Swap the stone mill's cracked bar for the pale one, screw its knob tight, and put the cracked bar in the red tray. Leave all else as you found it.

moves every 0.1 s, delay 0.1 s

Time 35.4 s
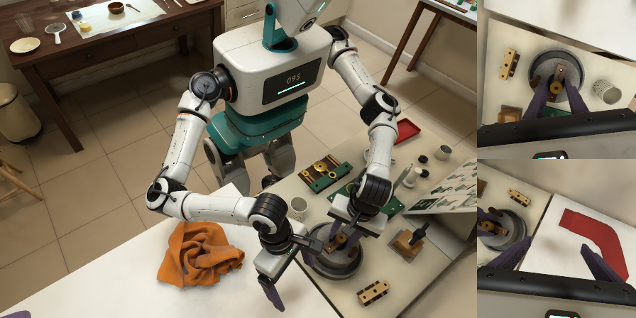C553 R537690299531592477437502423118e458664344 L576708335500600500418500558040e602647405

L500499500500555500500
L500500500500555500500
L500500500500554500500
L500500500500554500500
L500500500500555500500
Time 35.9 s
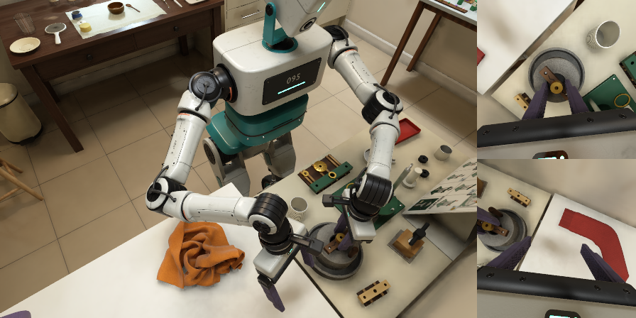C553 R537690299531592477437502423118e458664344 L576708335500600500508500600040e603645405

L500500500500555500500
L500500500500555500500
L500500500500554500500e499501499
L500500500500549500500
L499500500500540499500
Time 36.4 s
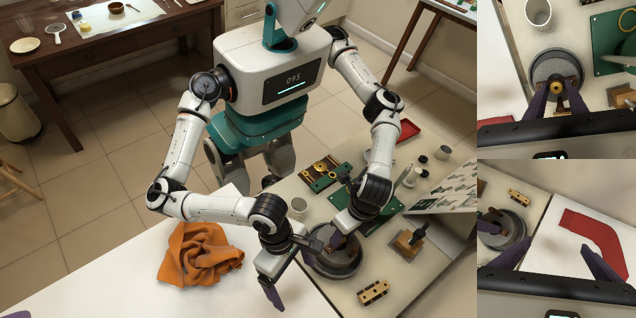C553 R537690299531592477437502423118e458665344 L576708335500600500590500544040e603645405

L500499500500526499500
hold
L500500500500502500500
L500500500500500500460
hold
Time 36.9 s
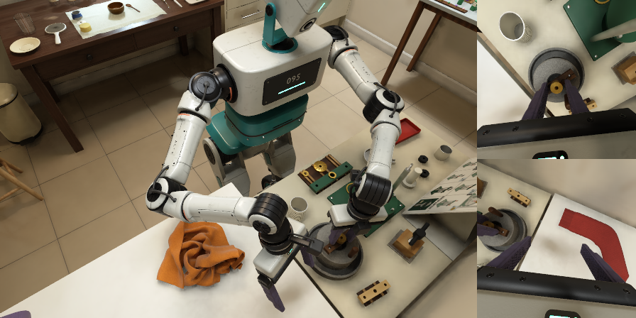C553 R537690299531592477437502423118e458665344 L576707335500600500599500514040e603644405

hold
hold
hold
L500500500500491500500
L500500500500478500500
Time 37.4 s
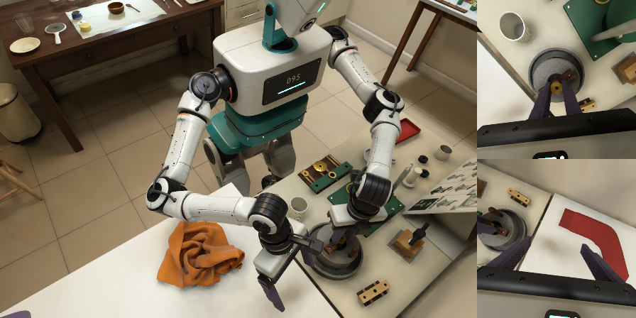C553 R537690299531592477437502423118e458665344 L576707335500600500599500516025e603644405

L500500500500464500500
L500500500500452500500
L500500500500447501500
L500500500500446501500
L500500500500445500500
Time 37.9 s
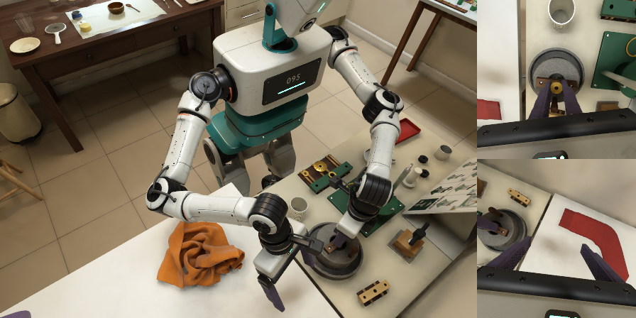C553 R537690299531592477437502423118e458665344 L576707335500600500557500582025e603645405

L500500500500445500500e499506501
L500500500499445500500
L500500500499445500500
L500500500500446500500
L500500500499446500500
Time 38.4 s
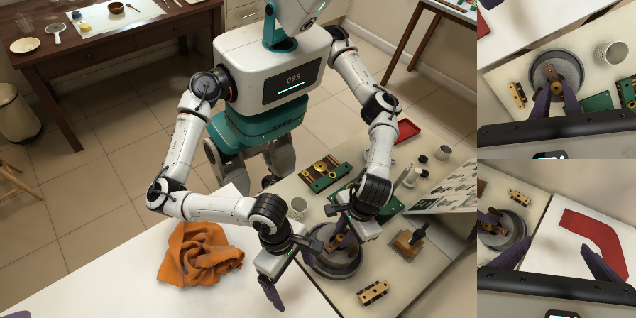C553 R537690299531592477437502423118e458664344 L576707335500600501458500591025e602646405

L500500500499445500500
L500500500500445500500
L500500500500445500500
L500500500499445500500
L500500500499445500500
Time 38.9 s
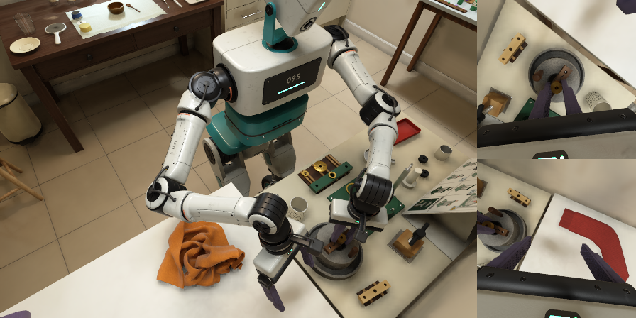C553 R537690299531592477437502423118e458664344 L576707335500600500400500509025e602647405

L500500500500445500500
L500500500500446500500e498505500
L500500500500446500500
L500500500500445500500
L500500500500445500500
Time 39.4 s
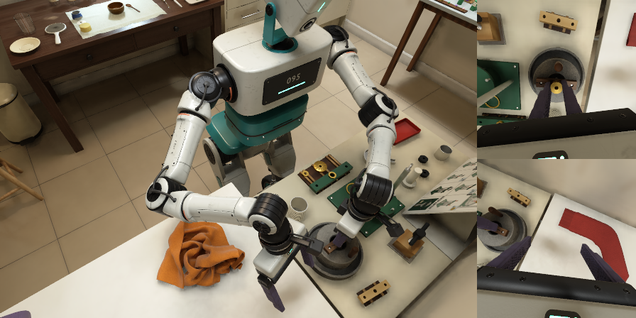C553 R537690299531592477437502423118e458665344 L576707335500600500441500419025e601649405

L500500500500445500500
L500500500500445500500
L500500500500446500500
L500500500500446500500e496507500
L500500500500451500500
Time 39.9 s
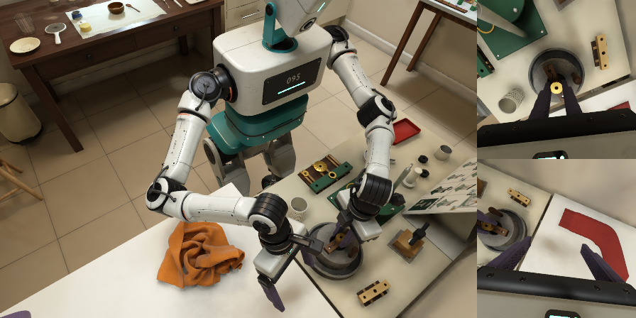C553 R537690299531592477437502423118e458664344 L576707335500600500540500408025e601651405

L500500500500460500500
L500500500500474500500
L500500500500489500500
hold
hold
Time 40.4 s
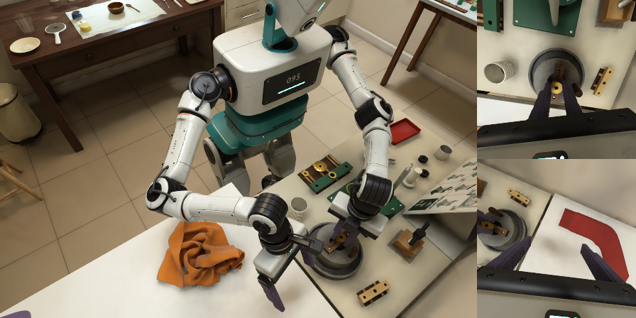C553 R537690299531592477437502423118e458664344 L576707335500600500580500440025e600653405

L500500500500500500515
hold
hold
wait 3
L500500500500503500500
L500500500500515500500
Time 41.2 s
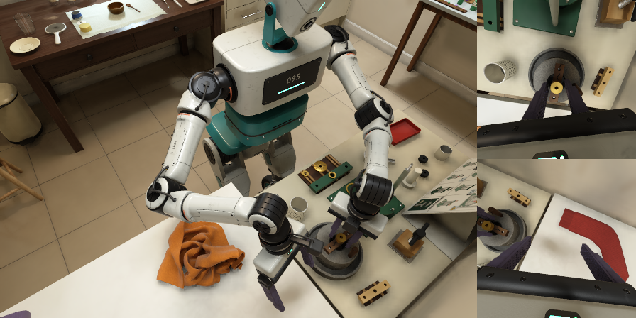C553 R537690299531592477437502423118e458664344 L576707335500600500580500440040e600653405

L500500500500529500500
L500500499500542500500
L500500499500551500500
L500500500500554500500
L500500501500555500500
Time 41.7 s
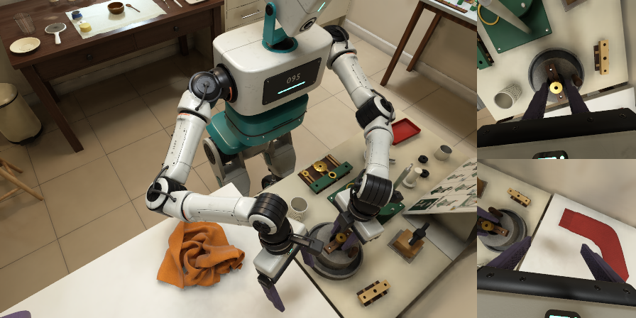C553 R537690299531592477437502423118e458664344 L576707335500600500531500405040e600651405

L500500500499555500500
L500500500499554500500
L500500500500554500500
L500500500500555500500
L500500500500555500500
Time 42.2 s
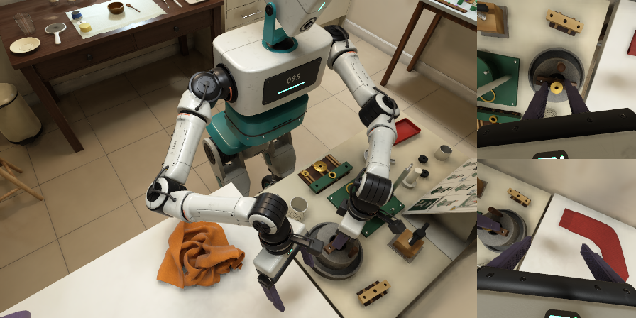C553 R537690299531592477437502423118e458664344 L576707335500600500434500425040e602649405

L500499500500555500500
L500500500500555500500e499500499
L500500500500554500500
L500500500500554500500
L501500500500555500500
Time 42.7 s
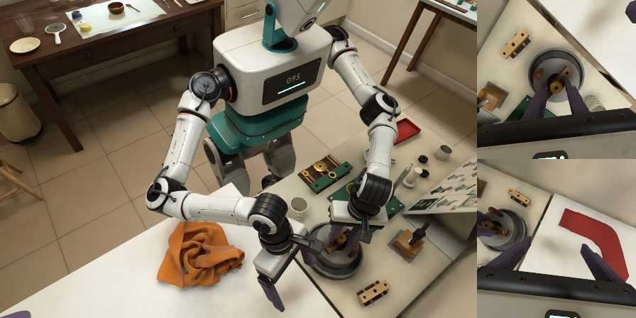C553 R537690299531592477437502423118e458665344 L576707335500600500402500520040e602648405

L500500500500555500500
L500500500500554500500
L500500500500554500500
L500500500500555500500
L500500500500555500500
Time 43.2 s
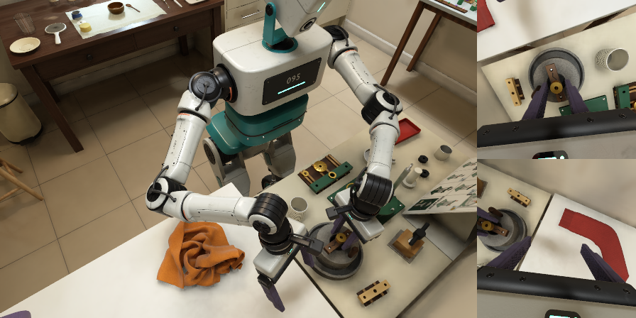C553 R537690299531592477437502423118e458664344 L576707335500600500467500594040e603646405

L500500500500555500500
L500500500500554500500
L500500500500554500500
L500500500500555499500
L500500500500553499500
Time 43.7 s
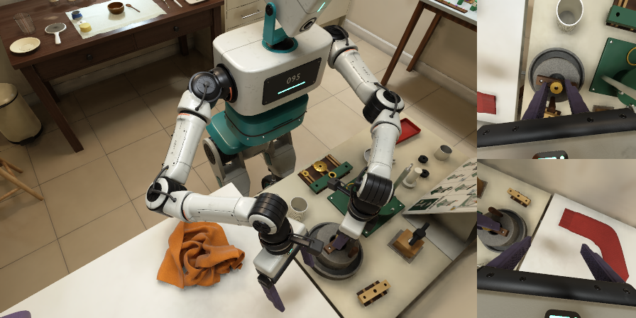C553 R537690299531592477437502423118e458664344 L576707335500600500565500576040e603644405

L499500500500545500500
L500500500500533500500e500503500
L500500500500518500500
hold
hold
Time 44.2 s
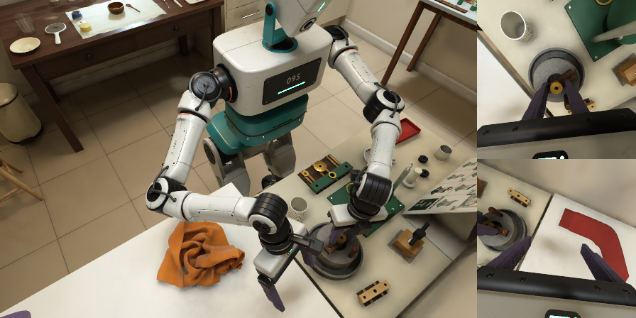C553 R537690299531592477437502423118e458664344 L576707335500600500599500514040e603645405

L500500500500499500460
hold
hold
hold
hold
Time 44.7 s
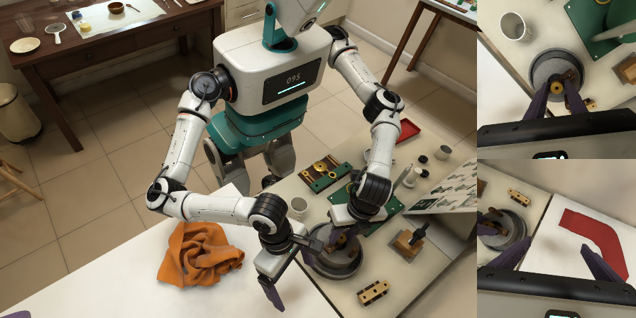C553 R537690299531592477437502423118e458664344 L576707335500600500599500514028e603645405

hold
L500500500500497500500
L500500500500485500500
L500500500500471500500
L500500500500458500500
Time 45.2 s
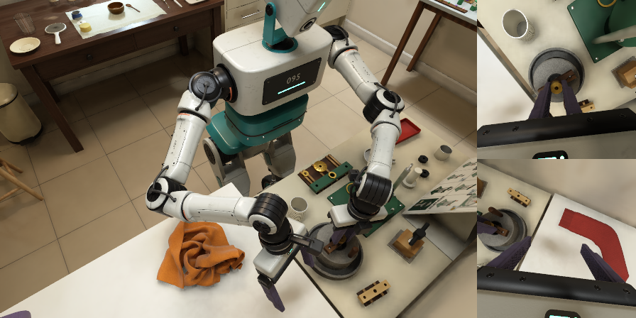C553 R537690299531592477437502423118e458664344 L576707335500600500597500524025e603645405

L500500500500449500500
L500500500500446500500
L500500500500446500500
L500499500500445500500
L500499500500445500500
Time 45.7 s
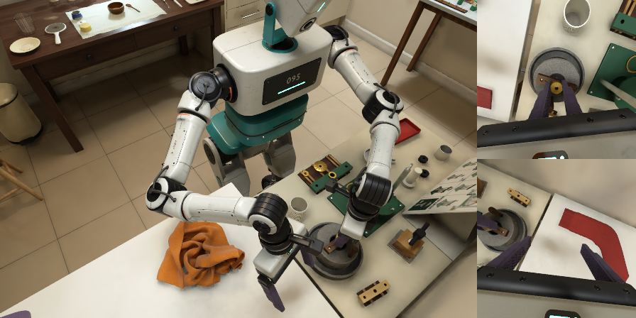C553 R537690299531592477437502423118e458664344 L576707335500600500539500592025e603645405

L500499500500445501500
L500499500500445501500
L500499500500446500500e499505501
L500499500500446500500
L500499500499445500500
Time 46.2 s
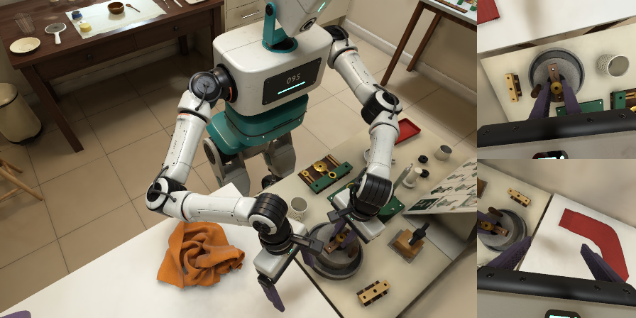C553 R537690299531592477437502423118e458664344 L576707335500600500440500580025e602646405

R500500500 L500499500499445500500
L500499500500445500500
L500499500500445500500
L500499500499446500500
L500499500499446500500
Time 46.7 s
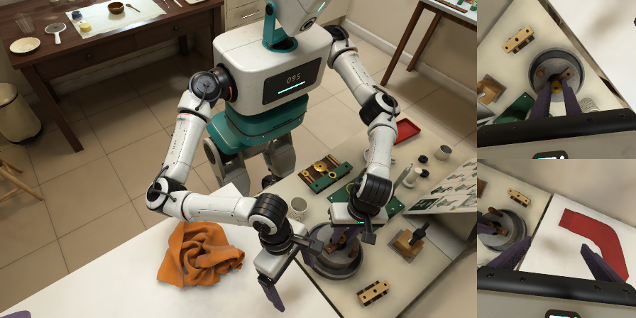C553 R537690298531592477437502423118e458664344 L576707335500600500401500488025e602648405

L500499500500445500500
L500499500500445500500e498506501
L500499500499445500500
L500499500500445500500
L500499500500445500500
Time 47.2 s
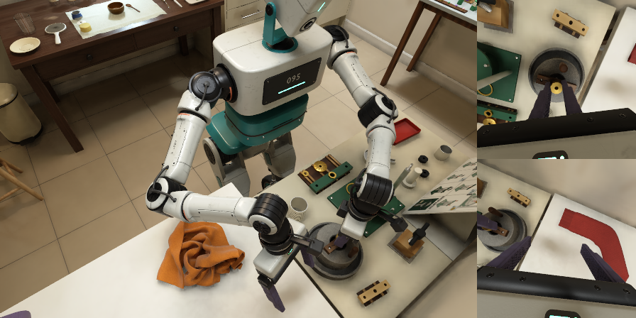C553 R537690298531592477437502423118e458664344 L576707335500600500460500409025e601650405

L500499500499446500500
L500499500500446500500
L500499500500447500500
L500499500499455500500
L500499500500467500500
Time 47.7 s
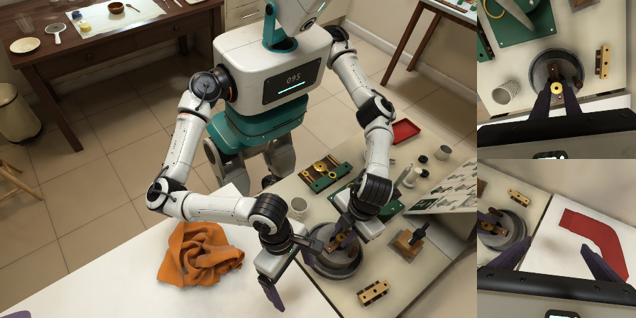C553 R537690299531592477437502423118e458664344 L576707335500600500557500418025e600651405

L500499500500482500500
hold
hold
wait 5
L500498500500500500515
hold
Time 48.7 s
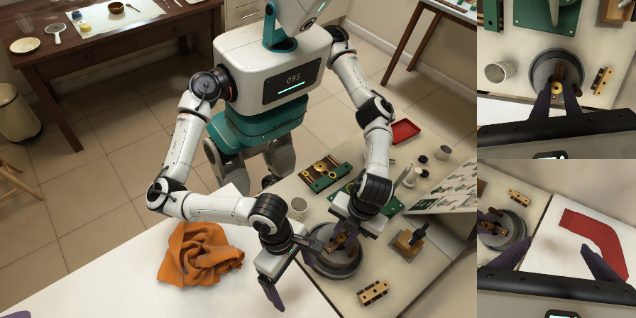C553 R537690298531592477437502423118e458664344 L576707335500600500580500440025e600652405

hold
hold
L500501500500503500500
L500501500500515500500
L500501500500529500500
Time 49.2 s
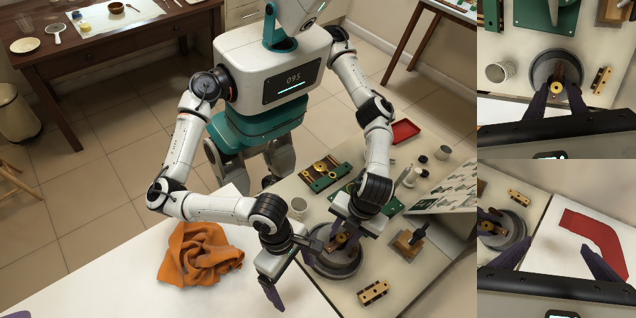C553 R537690298531592477437502423118e458664344 L576707335500600500579500438040e600652405

L500500500500542500500
L500500500500551500500
L500500500500554500500
L500500500500554500500e500500500
L500500500499554500500
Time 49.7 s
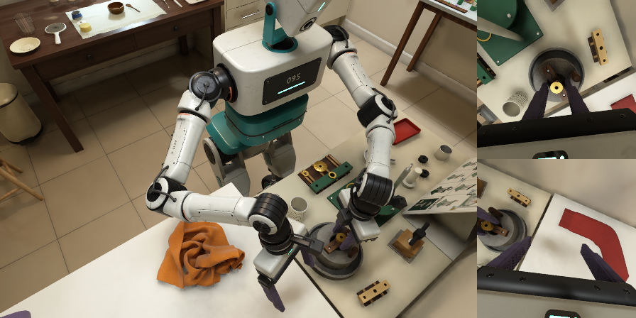C553 R537690299531592477437502423118e458664344 L576707335500600500510500401040e601650405

L500500500500555500500
L501499500500555499500
L499500500500555500500
L500500500500555500500
L501500500500554500500
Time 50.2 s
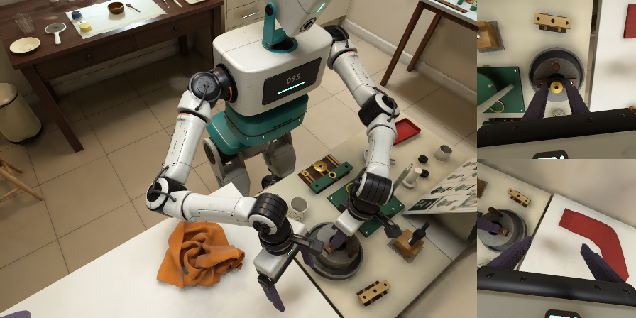C553 R537690299531592477437502423118e458664344 L576707335500600500419500441040e602648405

L500500500500554500500
L500500500500555500500
L500500500500555500500
L500500500500554500500
L500500500500554500500
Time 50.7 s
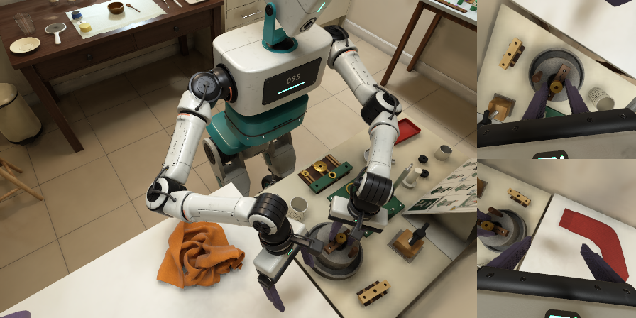C553 R537690299531592477437502423118e458664344 L576707335500600500408500540040e602646405

L500500499500555500500
L500500500500555500500
L499500500501555500500
L500500500501555500500e497501500
L499500500500554500500
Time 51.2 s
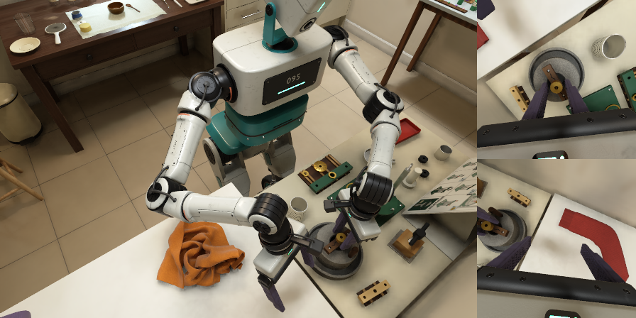C553 R537690299531592477437502423118e458664344 L576707335500600500488500599040e603645405

L500500500500554500500
L501500500500555500500
L500500500500555500500
L500500500500552500500
L500499500500544500500
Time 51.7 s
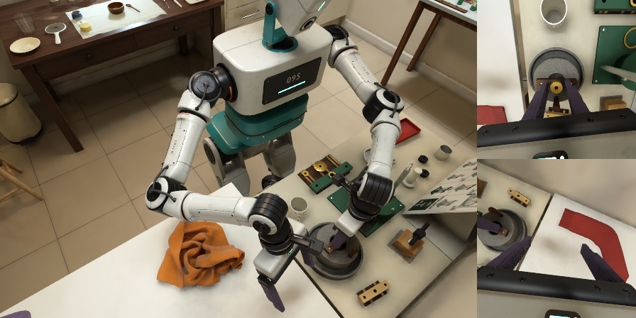C553 R537690299531592477437502423118e458664344 L576707335500600500579500561040e603644405

L500500500500534499500
L500500500500518499500
L500500500500505500500
L500500500
L500500500500500500460
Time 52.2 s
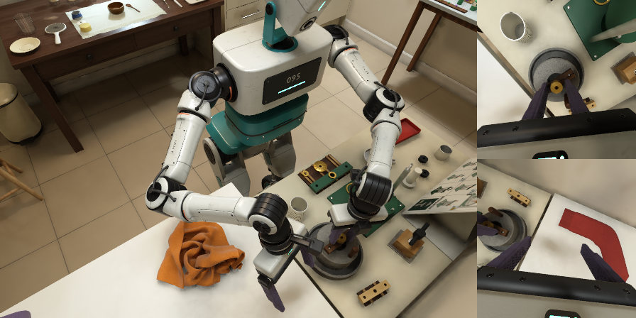C553 R537690298531592477437502423118e458664344 L576707335500600500599500514040e603643405

hold
hold
hold
hold
hold
L500500500500497500500
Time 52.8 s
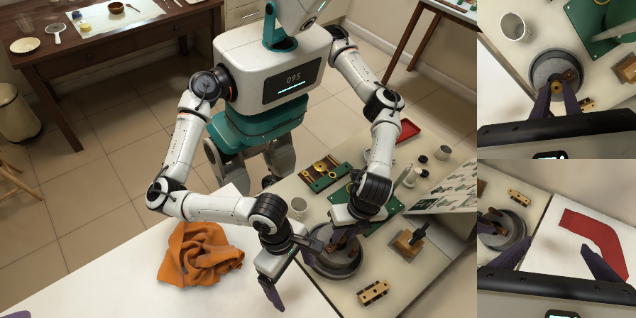C553 R537690298531592477437502423118e458664344 L576707335500600500599500514025e603643405

L500500500500485500500
L500500500500471500500
L500500500500458500500
L500500500500449501500
L500500500500446501500
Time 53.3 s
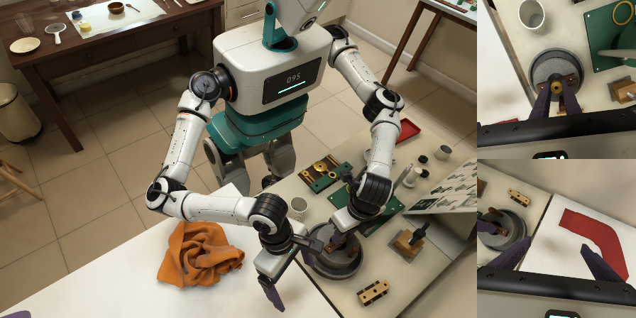C553 R537690299531592477437502423118e458664344 L576707335500600500585499552025e602644405

L500500500500445500500e500504501
L500500500499445500500
L500500500499445500500
L500500500500445500500
L500500500499445500500
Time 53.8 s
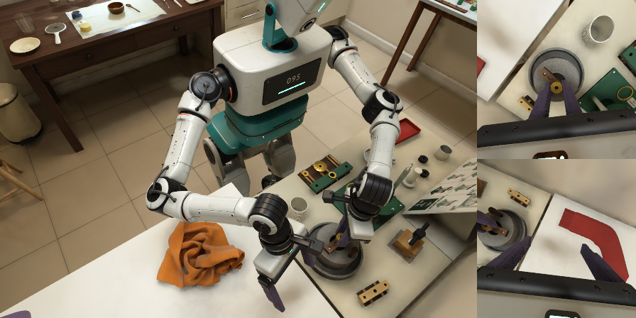C553 R537690298531592477437502423118e458664344 L576707335500600501498499600025e602645405

L500500500499446500500
L500500500500446500500e499506501
L500500500499445500500
L500500500499445500500
L500500500500445500500
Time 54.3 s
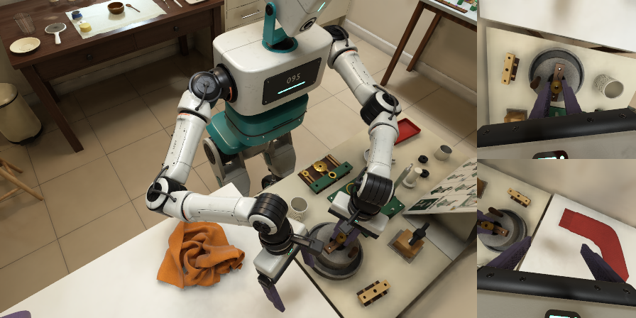C553 R537690298531592477437502423118e458664344 L576707335500600500413500549025e602647405

L500500500500445500500
L500500500500445500500
L500500500500446500500
L500500500500446500500
L500500500500445500500
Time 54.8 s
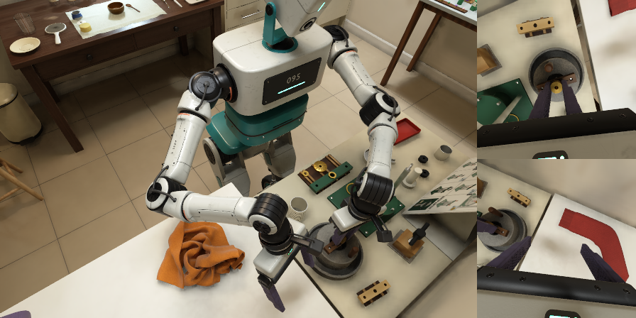C553 R537690299531592477437502423118e458664344 L576706335500600500414500450025e602648405

L500500500500445500500
L500500500500445500500e498505500
L500500500500445500500
L500500500500445500500
L500500500500446500500
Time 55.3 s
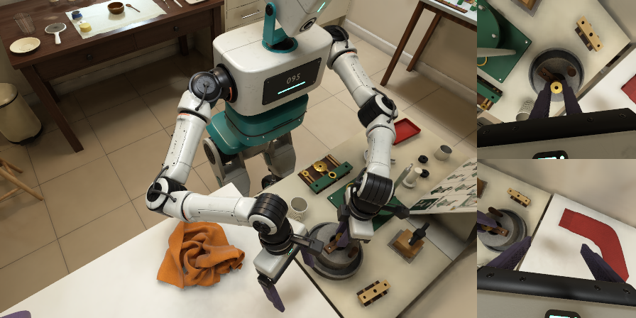C553 R537690298531592477437502423118e458664344 L576706335500600500500500400025e601650405

L500500500500448500500
L500500500500455500500
L500499500500466500500
L500497500500482500500
L500496500
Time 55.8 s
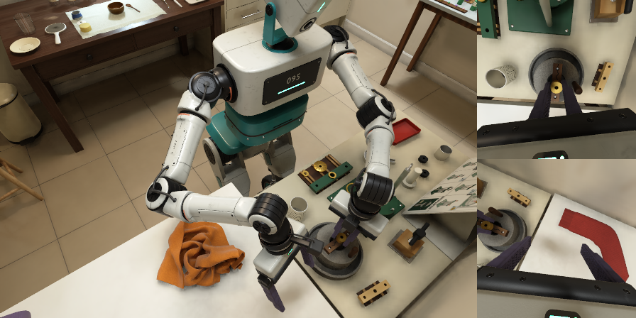C553 R537690298531592477437502423118e458664344 L576706335500600500577500436025e600651405

hold
hold
L500499500500501500500
L500494500500506500500
L499487501500511500500
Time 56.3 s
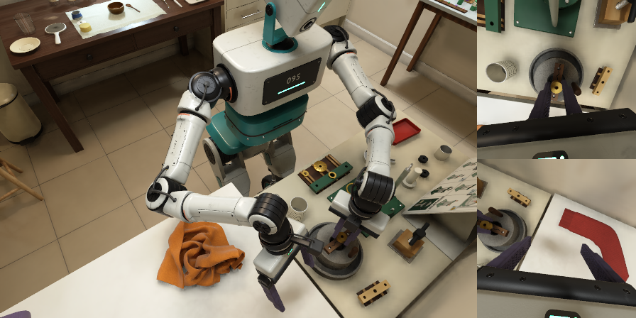C553 R537690298531592477437502423118e458664344 L576705335500600500580500440025e600651405

L495478509500515500500e505496501
L491473519500518500500e514496504
L485483532500519500500e526497509
L481496543501519500500e532495512
L481502550501519500500e534489514
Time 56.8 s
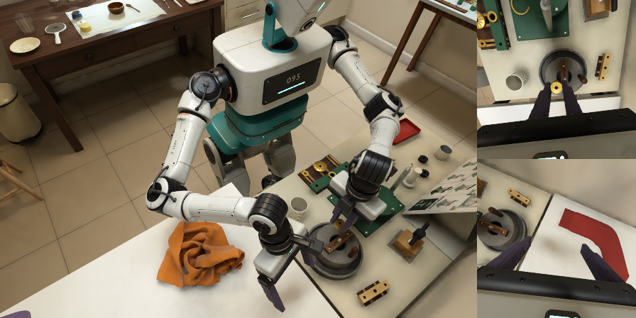C553 R537690299531592477437502423118e458664344 L572695343500600499559499419025e607648407

L483501552502519500500e530484514
L485501553502519500500e527478514
L486503553502519501500e522482512
L484509551502519501500
L481518546502519500500
